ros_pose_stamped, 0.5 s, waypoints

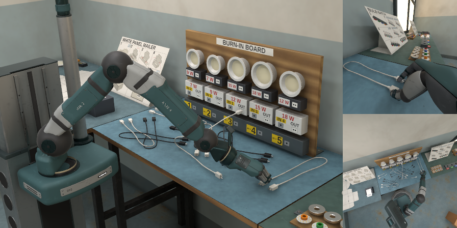R 582 436 30, 4 64 -77, 100 -6 0, 14, tips 15 26 124, 15 68 125, 7 43 74. Base. Camera 1320 -673 802, -67 64 -38, 71 70 -5
pose: {position: {x: 0.5819, y: 0.4363, z: 0.0301}, orientation: {x: -0.685, y: -0.644, z: -0.247, w: 0.233}}
gripper: {position: 0.0143}
thumb: {thumb_x: 0.0152, thumb_y: 0.0263, thumb_z: 0.1245}
index: {index_x: 0.0152, index_y: 0.0678, index_z: 0.1251}
middle: {middle_x: 0.0065, middle_y: 0.0433, middle_z: 0.0744}
base: {forward: 0.0000, left: 0.0000, turn_left: 0.000}

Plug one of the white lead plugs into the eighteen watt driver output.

pose: {position: {x: 0.5823, y: 0.4445, z: 0.0125}, orientation: {x: -0.683, y: -0.646, z: -0.247, w: 0.235}}
gripper: {position: 0.0133}
thumb: {thumb_x: 0.0149, thumb_y: 0.0285, thumb_z: 0.1244}
index: {index_x: 0.0151, index_y: 0.0656, index_z: 0.1251}
middle: {middle_x: 0.0061, middle_y: 0.0435, middle_z: 0.0740}
base: {forward: 0.0002, left: 0.0000, turn_left: 0.000}
